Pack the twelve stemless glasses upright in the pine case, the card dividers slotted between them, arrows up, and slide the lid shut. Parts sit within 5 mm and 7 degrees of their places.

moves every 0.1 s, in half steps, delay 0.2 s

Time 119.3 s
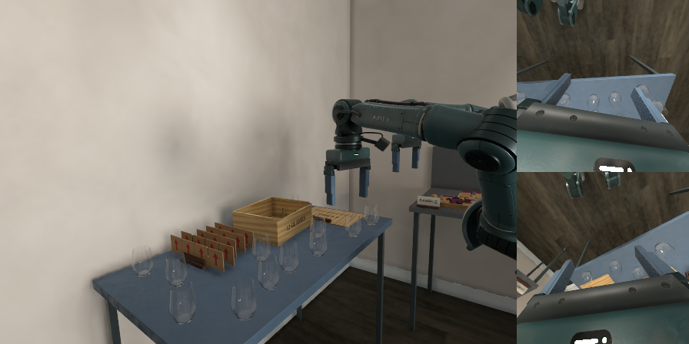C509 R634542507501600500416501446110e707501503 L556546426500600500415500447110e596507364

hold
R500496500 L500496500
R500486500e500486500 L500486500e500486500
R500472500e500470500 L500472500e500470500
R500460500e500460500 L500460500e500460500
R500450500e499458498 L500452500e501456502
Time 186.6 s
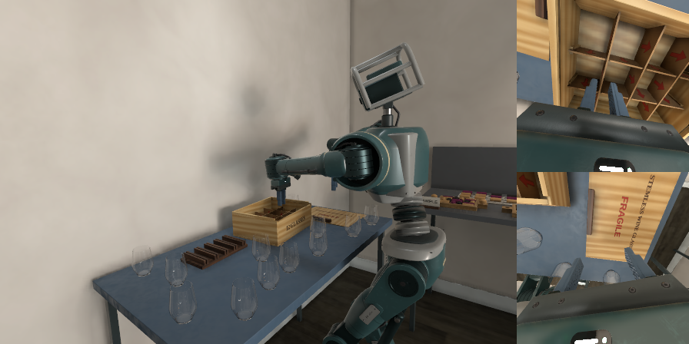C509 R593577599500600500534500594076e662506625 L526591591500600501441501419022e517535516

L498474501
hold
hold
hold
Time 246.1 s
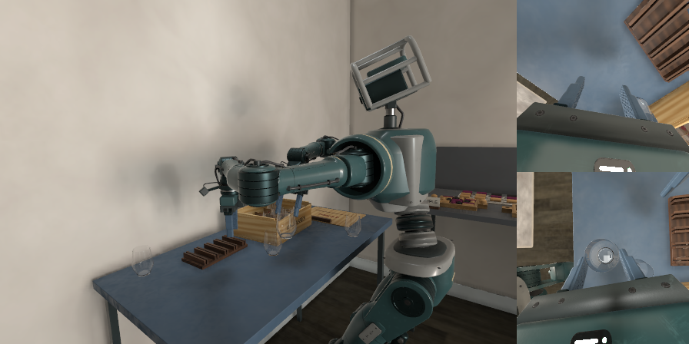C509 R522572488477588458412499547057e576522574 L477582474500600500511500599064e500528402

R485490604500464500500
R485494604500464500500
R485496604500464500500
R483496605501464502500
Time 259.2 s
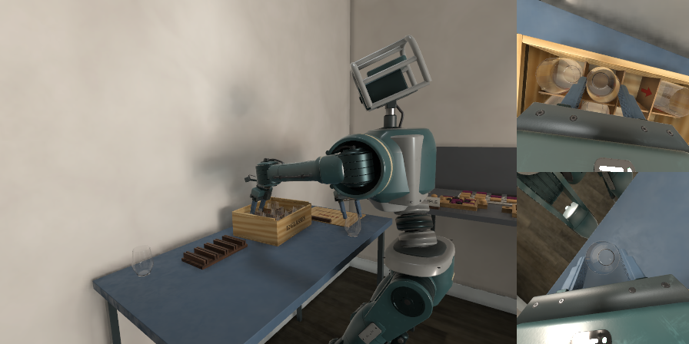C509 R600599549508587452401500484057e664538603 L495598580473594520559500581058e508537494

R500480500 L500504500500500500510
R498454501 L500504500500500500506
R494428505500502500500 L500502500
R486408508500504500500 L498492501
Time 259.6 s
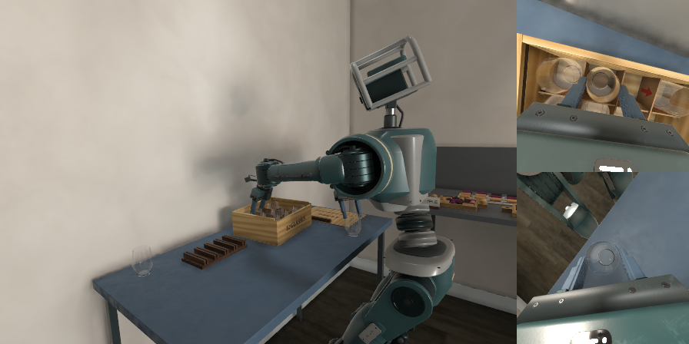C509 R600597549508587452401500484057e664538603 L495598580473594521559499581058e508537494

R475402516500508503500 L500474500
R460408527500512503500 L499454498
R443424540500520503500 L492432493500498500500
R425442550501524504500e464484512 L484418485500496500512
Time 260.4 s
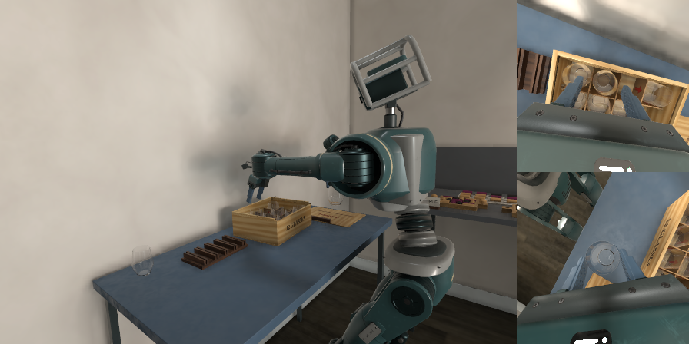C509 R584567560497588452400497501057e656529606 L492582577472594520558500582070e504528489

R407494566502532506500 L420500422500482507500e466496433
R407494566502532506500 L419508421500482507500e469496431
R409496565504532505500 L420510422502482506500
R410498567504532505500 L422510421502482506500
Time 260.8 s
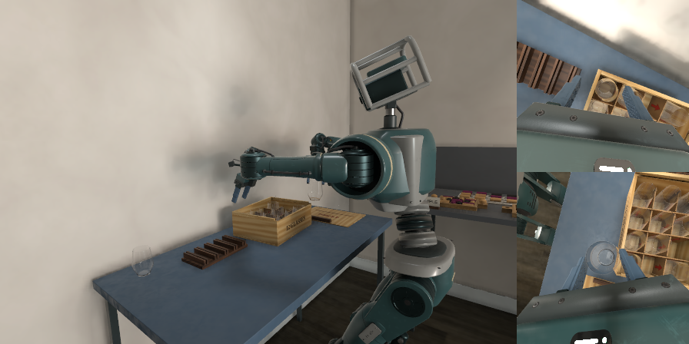C509 R562564576482588455404494527057e646528607 L474577559464592517545502589076e495527475

R410502567502530506500 L422510421502482509500
R415508563502528506500 L422508421502482509500
R434518549504522505500 L420508420500482507500
R458526531502516503500 L420510422500482507500
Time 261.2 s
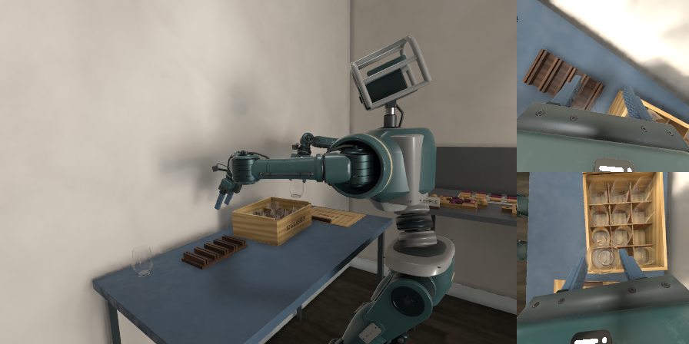C509 R542564590470587462413490547057e633528607 L457579542457589513533502594076e490528460

R481524514 L422510421500482507500e494500455
R494518505e497504500 L420508420503482508500e495498456
L422506421503482508500
R501502502 L422508421502482509500
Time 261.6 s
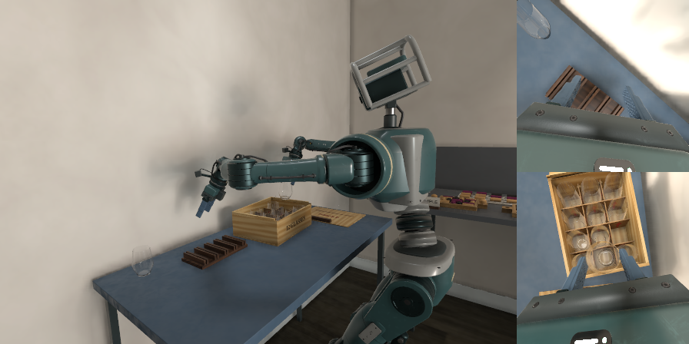C509 R532568597463587467419488558057e626530606 L440582525451587507520503598076e488529449

L422510421500482507500
L422508421502482506500
L423508420503482508500
L422510418502482509500
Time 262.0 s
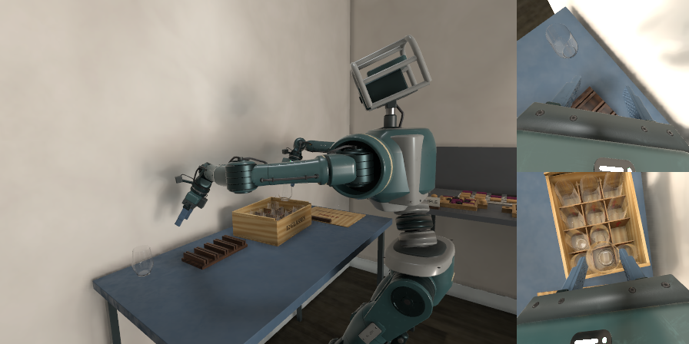C509 R532569597463587467419488558057e626530606 L423583508446584501506502600076e488530441

L423512423500482507500
L429516428500482507500e500506507
L445522443502486506500e498508511
L463524463501492504500
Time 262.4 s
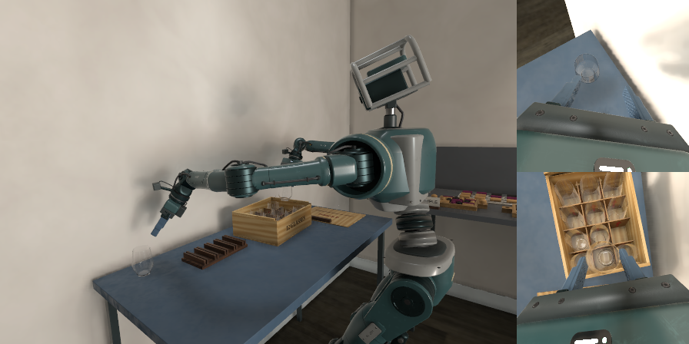C509 R532569597463587467419488558057e626530606 L406585491442581495493501600076e488532438

L482522483500496503500
L494516495
hold
hold
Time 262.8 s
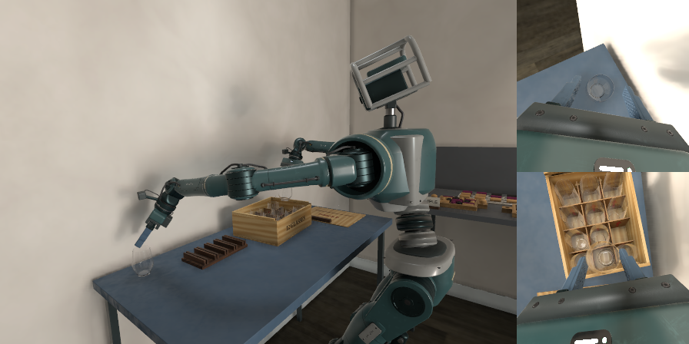C509 R532569597463587467419488558057e626530606 L397590482440579491485500599076e488534441

L501500502
hold
hold
R499520498 L500510500
R499544498 L500520500
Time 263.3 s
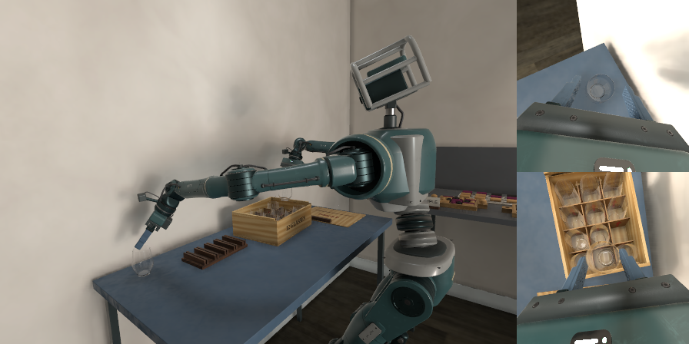C509 R532569597463587467419488558057e626530606 L397592482439579491485500599076e489535441

R499560498 L501530502
R500562500 L501532502
R502554503 L500526500
R505542506 L500518500500500500477
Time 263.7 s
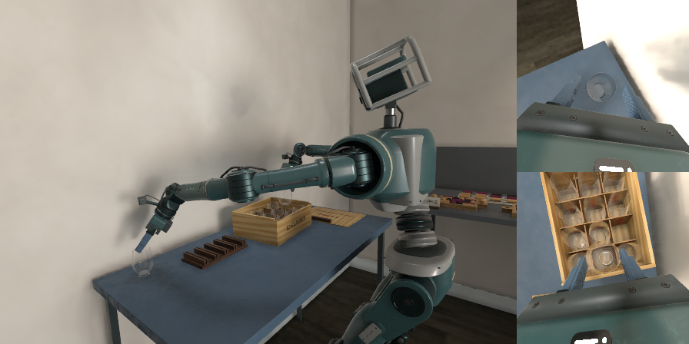C509 R532577597463587467419488557057e627533606 L397595482439579491485500599076e489537442

R504528505 L500510500
R501520502
R502516499
R503514498
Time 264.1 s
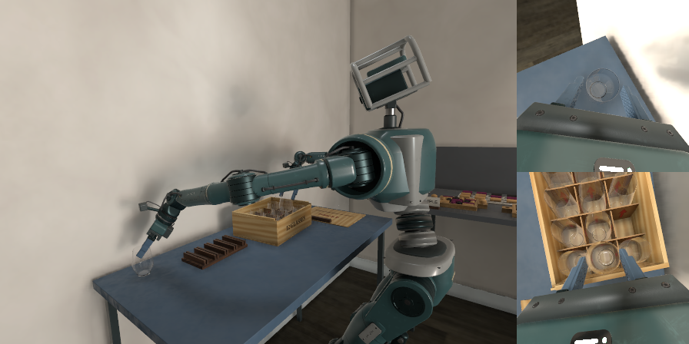C509 R533587598463587467419488558057e627538606 L397600482439579491485500599064e489539443

R503512498
R500514500 L500500500500500500492
R496522501495500494500
R492528503490500490500
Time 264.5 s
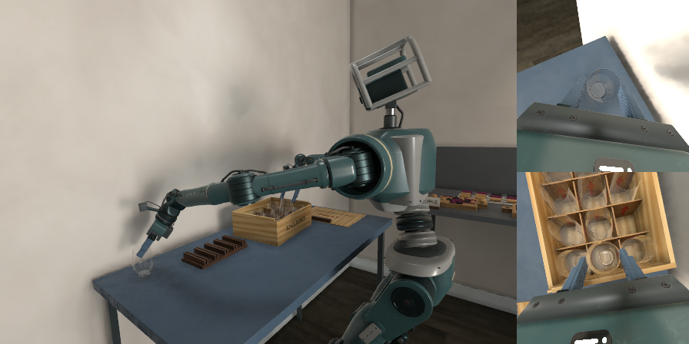C509 R533590597463587467419488558057e628539605 L397600482439579491485500599059e489539443

R492526503489500488500
R495522504492500489500
R497514502495502494500
R498510501
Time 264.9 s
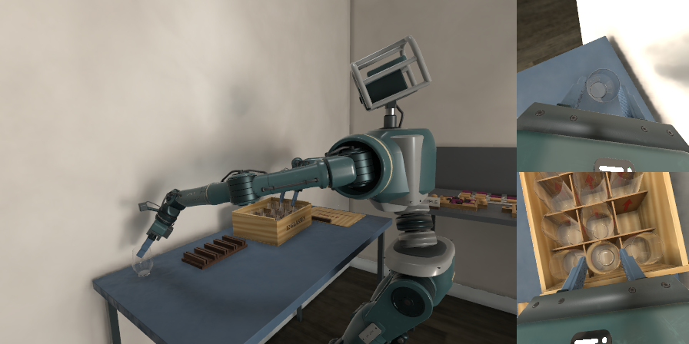C509 R532595598469587462419496558057e622541604 L397600482439579491485500599059e489539443

R500504500500500500500
hold
hold
R500500500500500500510 L501478502
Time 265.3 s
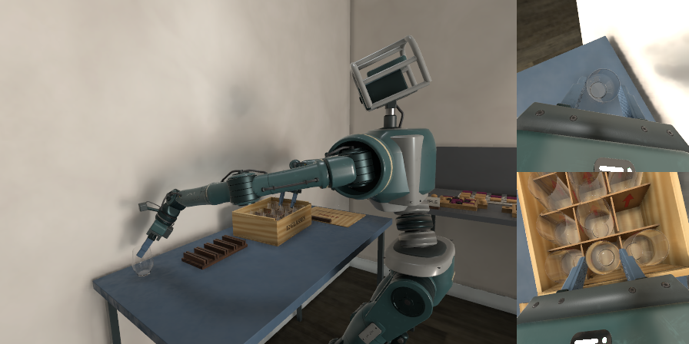C509 R531598598471587460419500558057e620542603 L397600482439579491485500599059e489539443

R500500500500500500506 L501454502
L505424504
R500494500 L512408509500502500500
R500478500 L522402523502506499500e497454480
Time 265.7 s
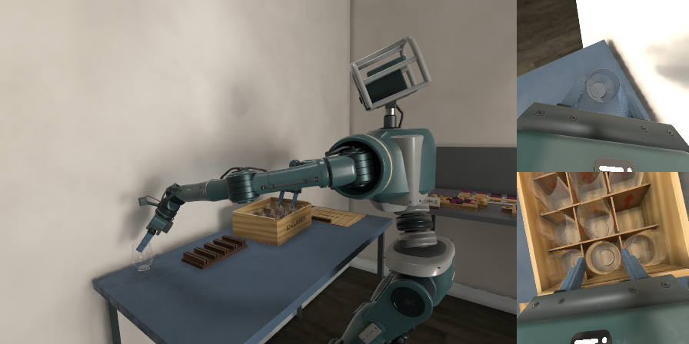C509 R531598598471587460419500558063e620542603 L397593482439579491485500599059e489537442

R501462502 L533408535502508499500e498456481
R506448501 L550424550503510500500e499468486
R512444503 L562442564503512500500e502476489
R536450508 L569464573502514499500
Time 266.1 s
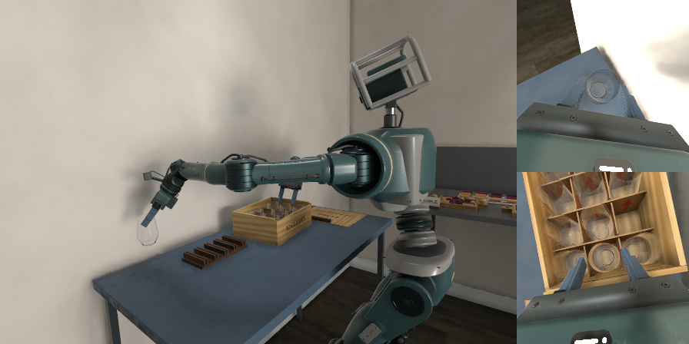C509 R532592598471587461419500558063e620540604 L403573488439579494490499599059e488528437

R562464514 L574482580502516499500
R583480518 L575494581502516499500
R593490521 L577496580504516499500
R590496520 L577498580504516499500
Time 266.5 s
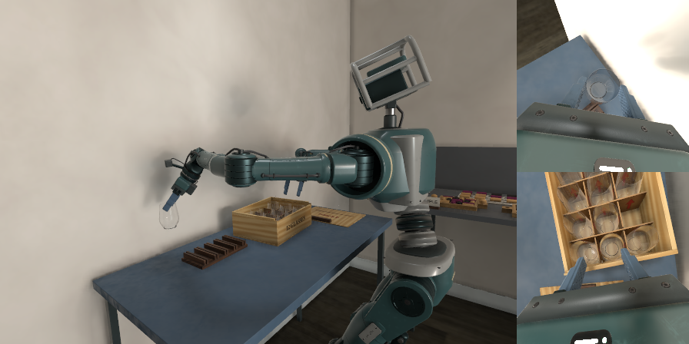C509 R539583600471587461419500558063e628536606 L416566502439579501499498600059e488524437

R582498516499500498500e573488498 L577500580502516499500e501494529
R562500514 L578500582502516499500e500492537
R540500510 L577498580502516499500e501494542
R520500503 L577498580503516498500
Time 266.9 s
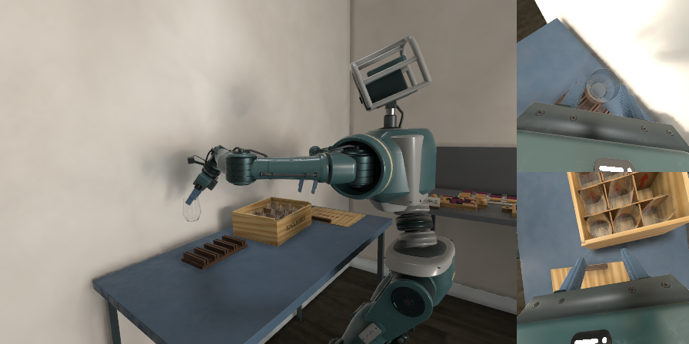C509 R558582604471587461419500559063e647534607 L433566519440580510511496599059e488524442

R506500501 L577498580504516499500
L577498580503516500500
L577498580503516500500
L577498580503518498500
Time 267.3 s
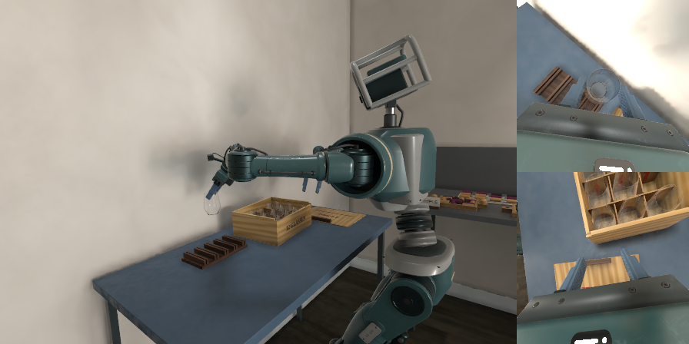C509 R563582605472587460419500558063e651533606 L452565539443580520524493597059e489523451

L578498582503518498500e515496561
L577498580503516500500e519492563
L580496580503516500500
L578496579504516499500
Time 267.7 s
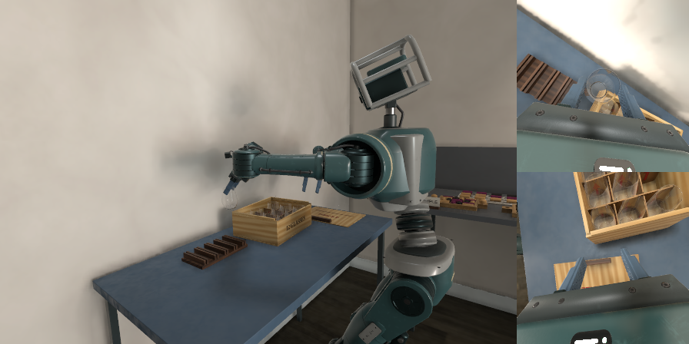C509 R563582605472587460419500558063e651533606 L467565554446580527535491593059e491523464

L578498579504516499500
L577498580503516500500
L577498580502516499500
L578502579503516498500
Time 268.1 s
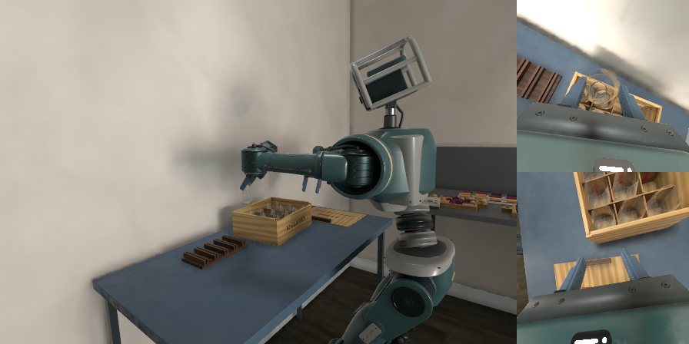C509 R563582605472587460419500558063e651534606 L486565574451579536547489588059e497523478

L574508572504516499500
L556514555503512500500
L539520539501508502500e527506530
L519518518500504500500e515504516
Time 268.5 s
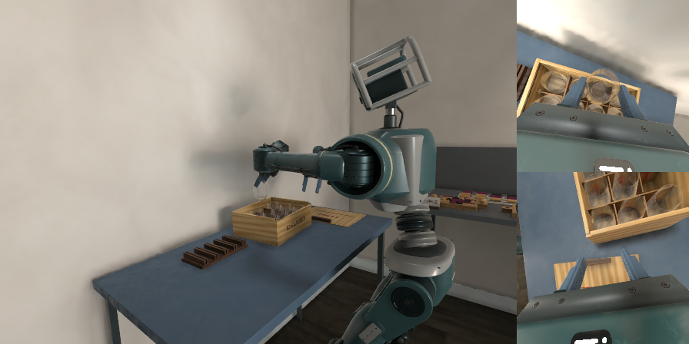C509 R563582605472587460419500558063e651534606 L502566590456579543557487581059e506524492

L506514505502502499500e502502503
L500508500e497504500
hold
hold
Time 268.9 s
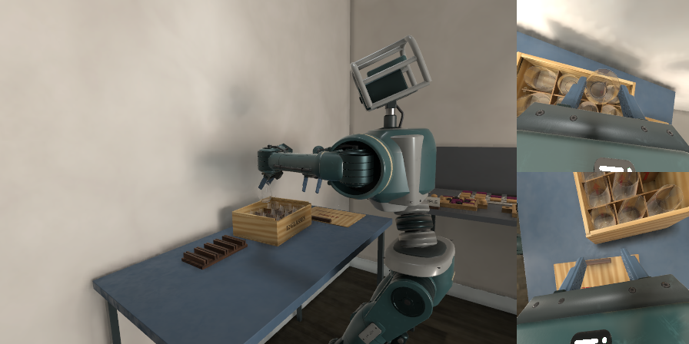C509 R563582605472587460419500558063e651534606 L506570594457579545559486580059e510526496

hold
hold
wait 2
L499522498
L497544500
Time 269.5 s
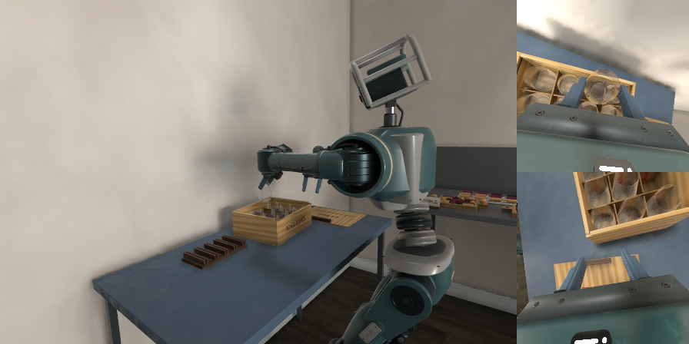C509 R563582605472587460419500558063e651533606 L506570594457579545559486580059e509526496

L497560500
L500560500
L498554501
L495542504
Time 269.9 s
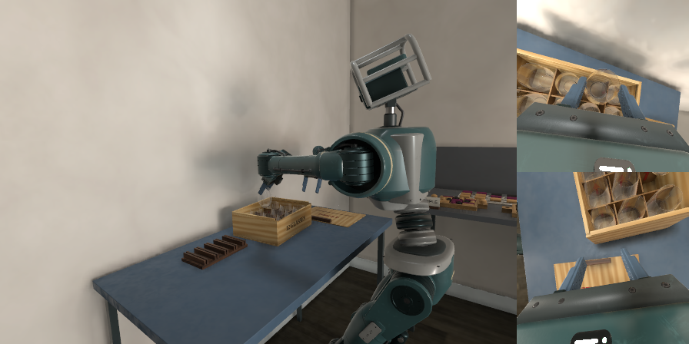C509 R563582605472587460419500558063e651533606 L505578594457579545559486580059e510530496

L497530502
L500520500
L499514498
L499514498
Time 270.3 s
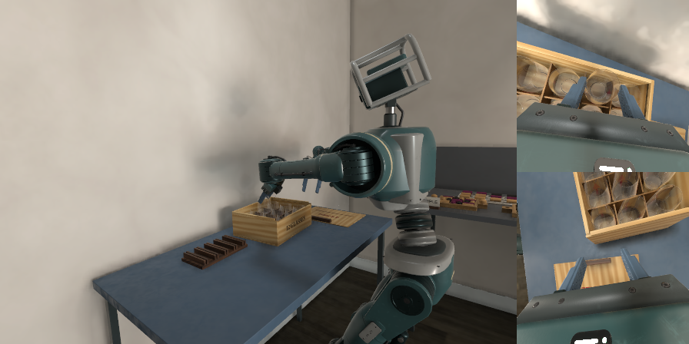C509 R563582605472587460419500558063e651533606 L505587594457579545559486580059e511535497

L499514498
L502516499498500501500
L504520502494500505500
L506526505489500508500
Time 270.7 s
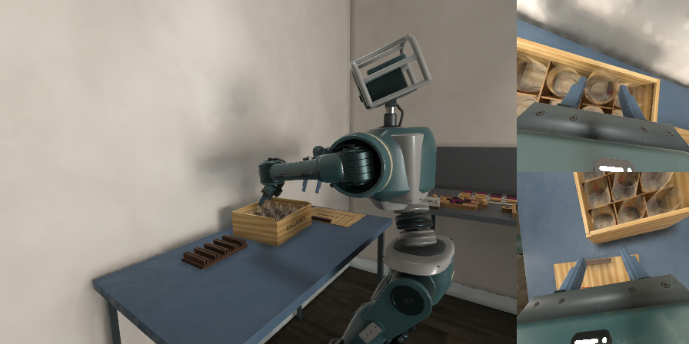C509 R563582605472587460419500558063e651533606 L505590594457579545559486580059e511537496

L506526505487500512500
L505522504488500511500
L502516503494500505500
L501510502
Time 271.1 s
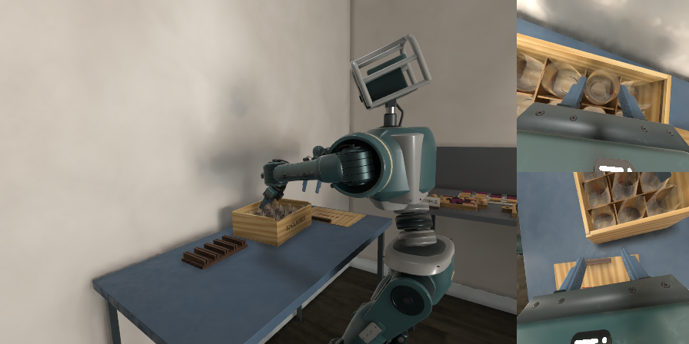C509 R563582606472587460419500558063e651533606 L506596595453579539559495580059e515539500

hold
hold
L500502500500500500510
L500502500500500500506
